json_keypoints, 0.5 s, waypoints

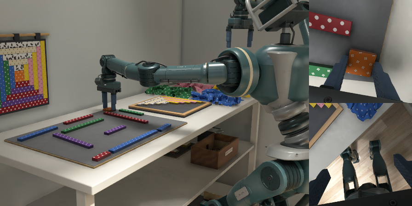R 349 -47 312, 0 0 -100, 0 -100 0, 110. L 551 523 27, 0 0 -100, 91 42 0, 43. Base. Camera -986 1066 419, 87 -44 -22, -45 -89 1
{"right": {"points": [349.4, -47.0, 431.8, 349.4, 18.1, 311.8, 349.3, -111.9, 311.8]}, "left": {"points": [550.6, 523.0, 147.1, 579.1, 535.6, 27.0, 522.0, 509.5, 27.2]}, "base": [0.0, 0.0, 0.000]}

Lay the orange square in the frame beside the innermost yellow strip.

{"left": {"points": [548.0, 498.9, 185.8, 575.7, 506.7, 65.7, 520.2, 490.2, 65.8]}}
